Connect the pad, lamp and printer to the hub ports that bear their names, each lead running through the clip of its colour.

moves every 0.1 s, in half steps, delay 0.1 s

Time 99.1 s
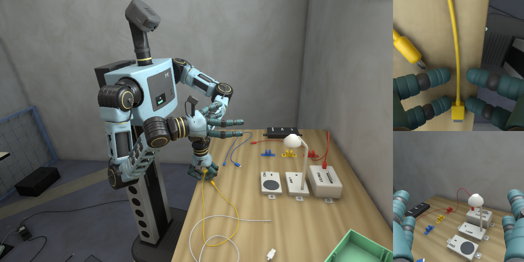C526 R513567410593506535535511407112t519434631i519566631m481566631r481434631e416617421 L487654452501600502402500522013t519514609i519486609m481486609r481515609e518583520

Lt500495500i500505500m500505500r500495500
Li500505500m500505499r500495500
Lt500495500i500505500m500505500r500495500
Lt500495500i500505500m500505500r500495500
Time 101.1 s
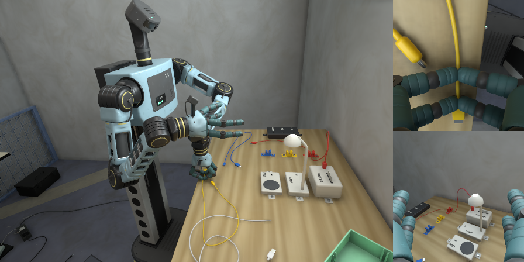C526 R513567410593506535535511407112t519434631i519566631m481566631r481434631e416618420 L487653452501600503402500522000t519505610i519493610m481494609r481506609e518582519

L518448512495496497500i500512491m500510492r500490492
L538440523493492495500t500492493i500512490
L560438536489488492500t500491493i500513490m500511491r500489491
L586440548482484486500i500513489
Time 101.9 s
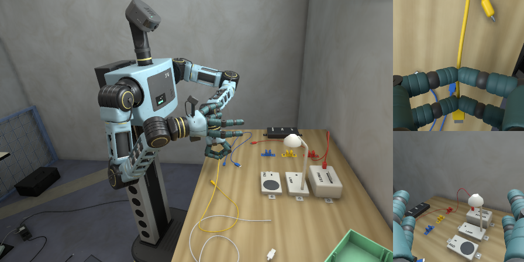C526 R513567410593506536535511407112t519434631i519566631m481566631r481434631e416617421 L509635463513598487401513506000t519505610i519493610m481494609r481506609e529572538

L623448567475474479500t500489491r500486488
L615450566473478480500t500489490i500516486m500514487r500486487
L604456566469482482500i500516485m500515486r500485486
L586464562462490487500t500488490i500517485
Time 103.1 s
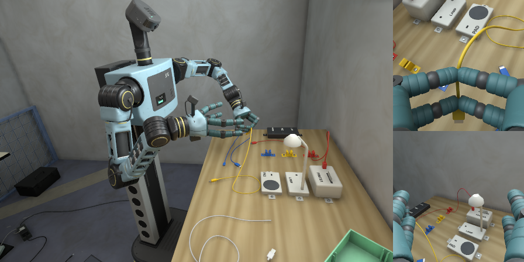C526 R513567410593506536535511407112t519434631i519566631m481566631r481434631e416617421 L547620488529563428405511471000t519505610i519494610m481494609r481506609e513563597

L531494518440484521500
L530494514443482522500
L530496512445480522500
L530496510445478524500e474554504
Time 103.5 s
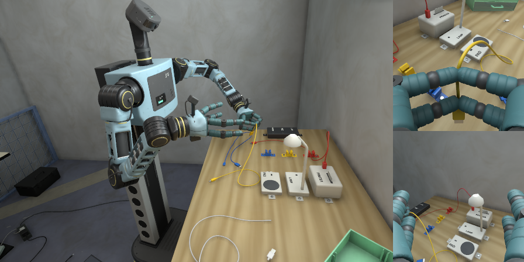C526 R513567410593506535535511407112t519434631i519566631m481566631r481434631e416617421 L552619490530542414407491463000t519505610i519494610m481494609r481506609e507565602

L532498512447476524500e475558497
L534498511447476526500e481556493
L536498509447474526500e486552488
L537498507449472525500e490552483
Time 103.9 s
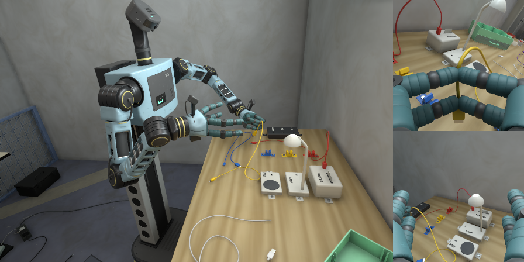C526 R513567410593506535535511407112t519434631i519566631m481566631r481434631e416617421 L558618492538517409417462459000t519505610i519494610m481494609r481506609e504573602

L540500508449470527500
L542500508451470527500
L546500510451468527500
L550498509455466527500
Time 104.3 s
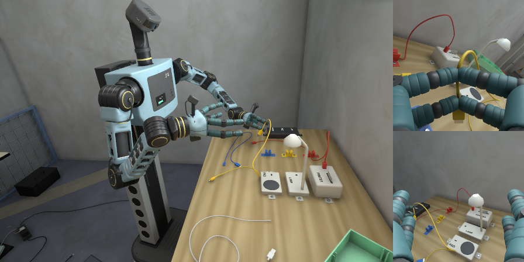C526 R513567410593506535535511407112t519434631i519566631m481566631r481434631e416617420 L566618493551498414432438461000t519505610i519494610m481494609r481506609e502582599

L556500512457462526500
L565500519463458525500
L574502526471452522500
L584502534486450516500
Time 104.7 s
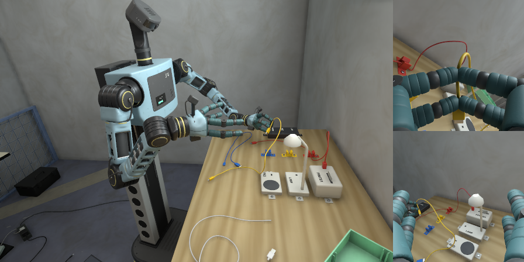C526 R513567410593506535535511407112t519434631i519566631m481566631r481434631e416617420 L575618496567489427449421465000t519505610i519494610m481494609r481506609e500590594

L587504542501448508500
L586504548518452501500
L578504549533456493500
L568504549545462490500
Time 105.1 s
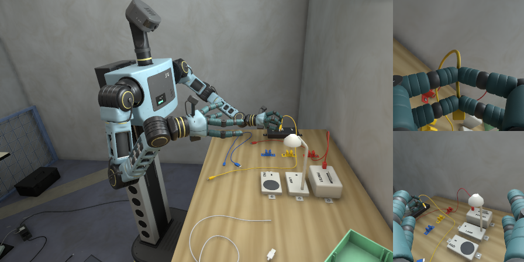C526 R513567410593506535535511407112t519434631i519566631m481566631r481434631e416617420 L591619504587492452467418453000t519505610i519494610m481494609r481506609e499597588

L557504546552468484500
L548502542556474484500e523492489
L540502539556478482500e523488491
L529500530546484485500e517490493
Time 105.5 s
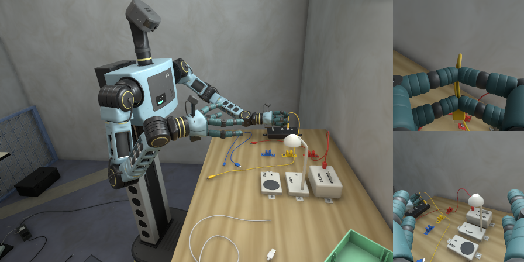C526 R513567410593506535535511407112t519434631i519566631m481566631r481434631e416617420 L602620512594496466471439426000t519505610i519494610m481494609r481506609e501598585

L515500518
L505498507
L500498502502498500500
hold
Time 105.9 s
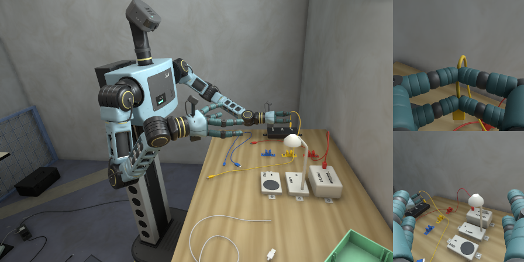C526 R513567410593506535535511407112t519434631i519566631m481566631r481434631e416617421 L605620515596496471473453416000t519505610i519494610m481494609r481506609e503597585

hold
L508500511520494495500
L517500522539490488500
L525502531554486484500
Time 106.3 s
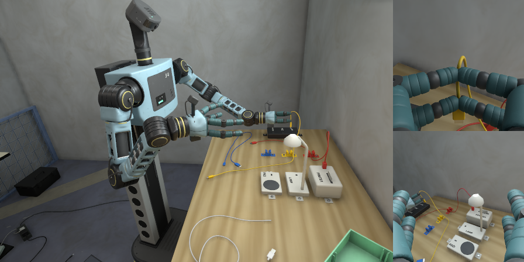C526 R513567410593506535535511407112t519434631i519566631m481566631r481434631e416617421 L605620516596497473474458413000t519505610i519494610m481494609r481506609e503597584

L527504533556486482500
L523510531552488484500
L518514526544490486500
L511520521533494489500
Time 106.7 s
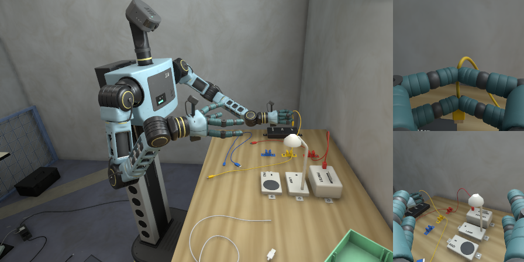C526 R513567410593506535535511407112t519434631i519566631m481566631r481434631e416617421 L610622521598495478478489403000t519505610i519494610m481494609r481506609e505596583

L506526513521496493500
L503524508
L500518502506498499500
L500510500
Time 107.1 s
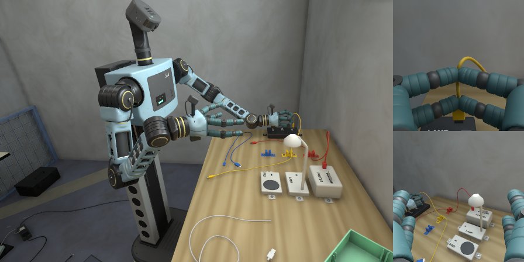C526 R513567410593506535535511407112t519434631i519566631m481566631r481434631e416617421 L612626524598493480480503402000t519505610i519494610m481494609r481506609e505597581

L498504500
L498500500
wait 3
L498500498
L497504494
L497506492500502502500
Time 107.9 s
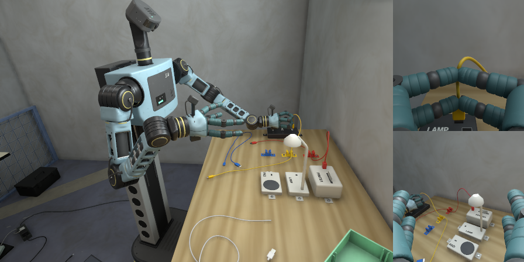C526 R513567410593506535535511407112t519434631i519566631m481566631r481434631e416617421 L612627523598494480481503402000t519505610i519494610m481494609r481506609e505598580

L497506490
L497506492
L497508492500502502500
L499508492
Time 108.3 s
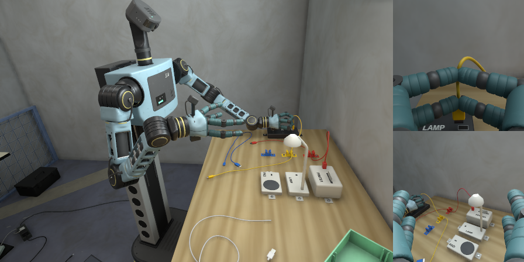C526 R513567410593506535535511407112t519434631i519566631m481566631r481434631e416617421 L612628522598495479480503402000t519505610i519494610m481494609r481506609e505598579

L499510494
L497510496
L498510498
L498512500
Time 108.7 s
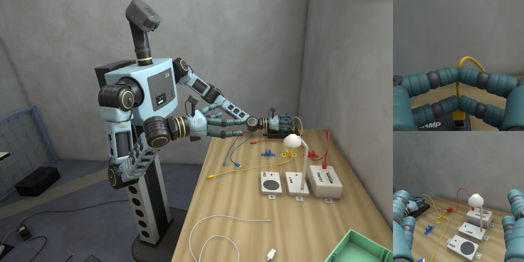C526 R513567410593506535535511407112t519434631i519566631m481566631r481434631e416617421 L612630521598495479479503402000t519505610i519494610m481494609r481506609e506599578

L498512500
L498514500
L498516500500500502500
L498518502
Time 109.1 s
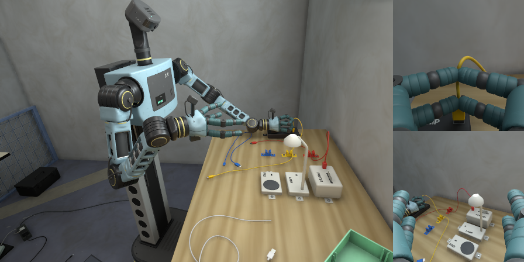C526 R513567410593506535535511407112t519434631i519566631m481566631r481434631e416617421 L611631521598495479479503402000t519505610i519494610m481494609r481506609e506600577

L498520502
L498520502
hold
hold
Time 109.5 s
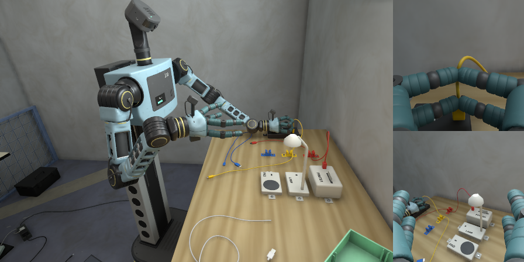C526 R513567410593506535535511407112t519434631i519566631m481566631r481434631e416617421 L612633521598495479479503402000t519505610i519494610m481494609r481506609e506600576

L498514500
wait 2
L498510502r500484484
L498508502t500494493i500511489m500510490r500490490e504496501
L498506502t500507498i500497496m500496497r500504497
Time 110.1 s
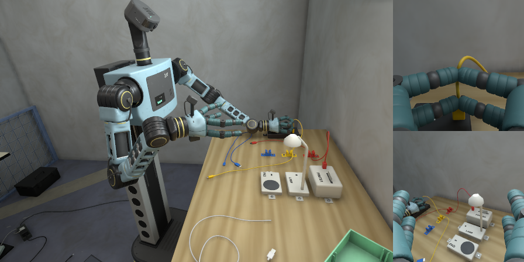C526 R512567410593506535535511407112t519434631i519566631m481566631r481434631e416617421 L611633521598496479479503402000t519505610i519494610m481494609r481506609e506600576

L498504500t500514499i500486499m500486500r500514500
L498502500t500514500i500484500m500484500r500516500
Lt500512501m500483502r500518502
Lt500506501i500493501m500491501r500510501
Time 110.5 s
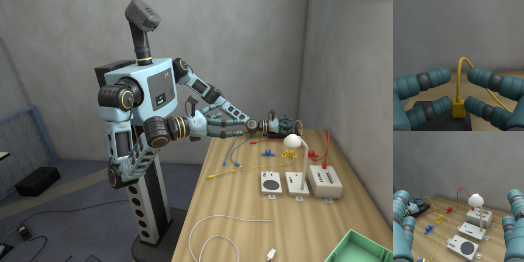C526 R513567410593506535535511407112t519434631i519566631m481566631r481434631e416617421 L611634521598496479479503402015t519516608i519485608m481485608r481514608e506599576

Lm500497501r500503501
Lm500501500r500499500
hold
Lm500501500
Lr500499500
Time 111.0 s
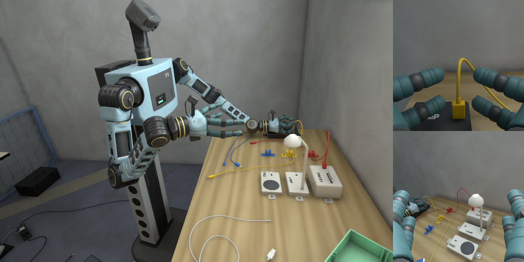C526 R513567410593506535535511407112t519434631i519566631m481566631r481434631e415617421 L612634521598496479479503402027t519522609i519478609m481478609r481522609e506599576

L498498502
hold
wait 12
R501498504498498502500t500512500i500488500m500488500r500512500 L492498501
R503498508495496505500 L486494504
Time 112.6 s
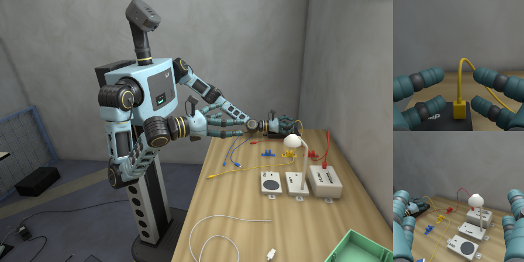C526 R513567410593506535535511407112t519434631i519566631m481566631r481434631e415617421 L612633521598496479479503402027t519522609i519478609m481478609r481522609e506599576

R508498515492494511500t500511500i500489500m500489500r500511500 L475486506
R511500521486492518500t500510499i500490499m500490499r500510499 L462478505500502500500
R514500530482492527500t500511498i500490499m500490499r500510499 L452466501503506504500
R517502536477492534500t500511495i500489497m500489497r500511497 L447456494507514507500
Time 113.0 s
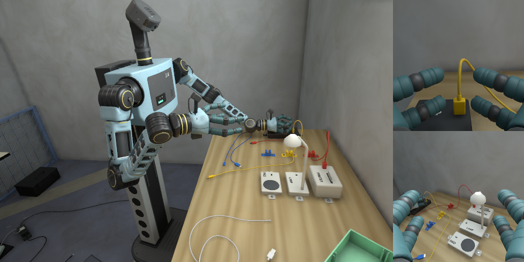C526 R514567412592512538537509408090t519448631i519553631m481553631r481447631e417616416 L608632522598496479479503402027t519522609i519478609m481478609r481522609e504599580

R516508542475494540500t500514486i500488489m500488489r500512489 L447448481516524512500
R514514542474498544500t500516483i500485484m500485484r500515484e553448418 L449446471521536517500
R508520543475504548500t500514485i500485483m500485483r500515483e558444427 L455452468525548523500
R504524540475508548500t500510490i500488487m500488487r500512487e566442436 L458454474528556526500
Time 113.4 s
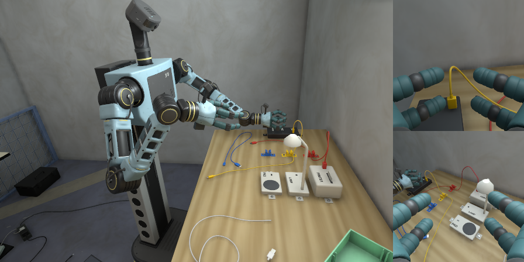C526 R518569419585537538539505408057t519465620i519538624m481538624r481462624e423609403 L600625519595504468468508406027t519522609i519478609m481478609r481522609e502592591

R499528538475512548500t500508494i500491491m500491491r500509491e567442448 L460458488528558528500
R497532539477514548500t500509497i500491495m500491495r500509495e571442458 L460460502526558529500
R493536537477516548500t500510499i500491497m500491497r500509497e569432460 L462462518522554527500
R491542538477516548500t500505500i500490499m500490499r500510499e565426460 L464466531520548525500
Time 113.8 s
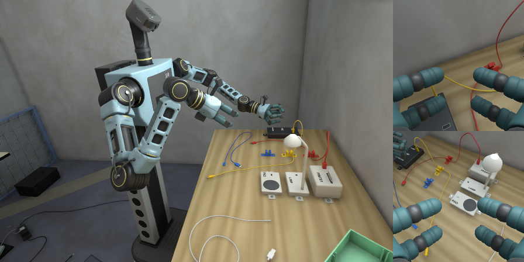C526 R518574425575561528534502406034t519476610i519526611m481526611r481474611e434599393 L594619515581522446442514420028t519522609i519478609m481478609r481522609e503575601

R489548536477516548500t500504500i500494499m500494499r500506499e562422465 L466468543516540524500
R487554536479516550500t500501499i500499499m500499499r500501499e563426477 L466472555514530524500
R485560536479516550500t500504498i500497498m500497498r500503498e563436489 L461478564512520525500
R481568539481516549500t500501500i500499500m500499500r500501500e563446503 L453484567514512526500
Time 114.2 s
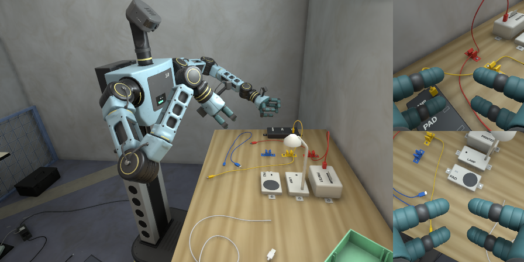C526 R517583431554584509523496403017t519484609i519517609m481517609r481483609e445587387 L586613520558540429420512442028t519522609i519478609m481478609r481522609e502559607

R480576541481514547500t500501500i500497499m500497499r500503499e560456512 L449486564514502526500
R480584541482512547500t500502499i500495498m500495498r500505498e555464516 L450488558514494526500
R479590539486510542500t500499501i500500501m500500501r500500501e547466516 L454490545514484524500
R477596540488506540500t500499501e542464514 L456494533513478520500
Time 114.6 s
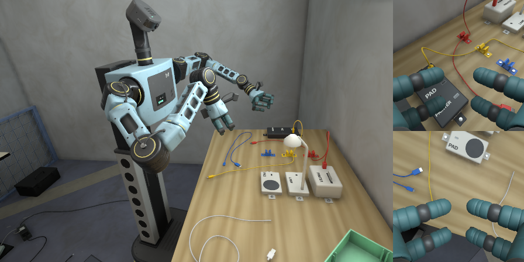C526 R514596438528596495516490402013t519486608i519515608m481515608r481485608e455579388 L578611531549553431417504445028t519522609i519478609m481478609r481522609e494553612

R477600538493502533500e534466511 L460496520513472518500
R477602536496498529500i500501501m500501501r500499501e527468508 L462496514512470516500
R477604536501494522500e519476505 L465496507510466517500
R477604534507492517500e511494506 L466496505510462515500
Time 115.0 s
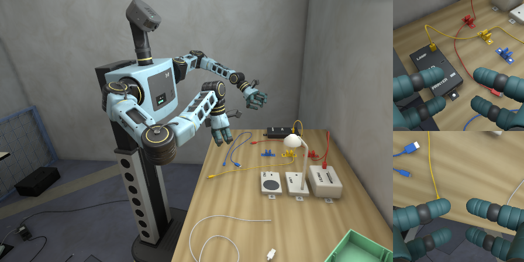C526 R510613444507599488516487402015t519485609i519515609m481515609r481485609e462573390 L572611536551564442425500434028t519522609i519478609m481478609r481522609e488550614

R478602531512488510500e499520508 L470496500510460513500
R480596529515484506500 L474496500510462511500
R481584525514484502500 L480496499509470509500
R485570520514486500500 L486496498507478507500
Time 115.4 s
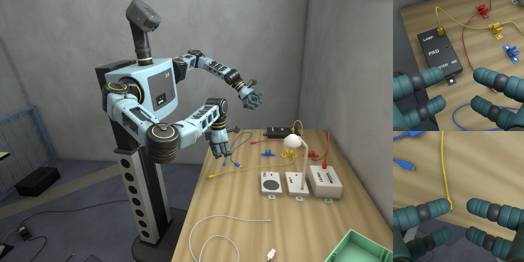C526 R507628450500600491522492403015t519485609i519516609m481516609r481484609e463575392 L567611537556571456439499421028t519522609i519478609m481478609r481522609e486550615

R488550514510488499500
R491532509508492499500 L494498499
R494516503 L496498499500498500500
hold
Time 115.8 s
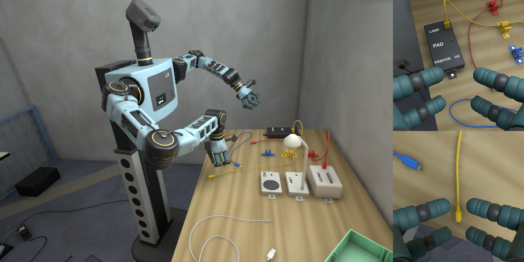C526 R505640453499600498530499405015t519485609i519516609m481516609r481484609e460579392 L566610538558574466449500414028t519522609i519478609m481478609r481522609e487550615

R498502498
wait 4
R496498499
hold
R496498499
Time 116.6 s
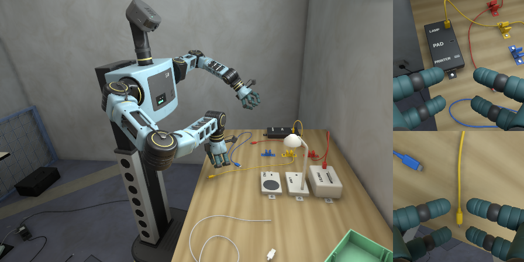C526 R505641453499600500531500405015t519485609i519516609m481516609r481484609e460579392 L565610538558574466450500413028t519522609i519478609m481478609r481522609e487550615

hold
hold
R498512498
R498526498502498498500
R495546497
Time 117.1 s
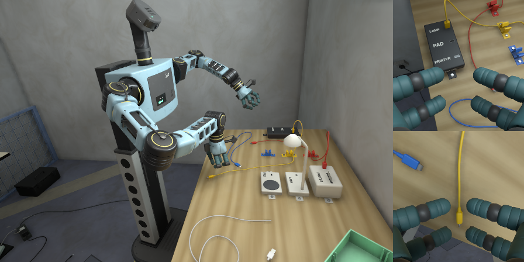C526 R504642453499600500531500405015t519485609i519516609m481516609r481484609e460580392 L565610538558574466450500413028t519522609i519478609m481478609r481522609e487550615

R495556497
R495558497
R498550498
R498536500
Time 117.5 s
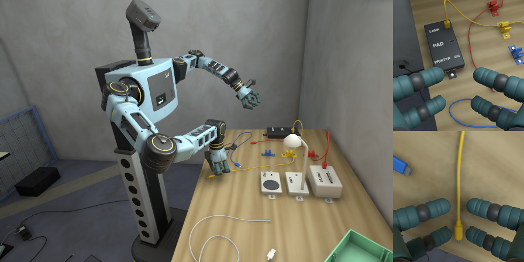C526 R504651453500600500532500405015t519485609i519516609m481516609r481484609e458583393 L565610538558574466450500413028t519522609i519478609m481478609r481522609e487550615

R498522500
R498512500
R498504498
hold
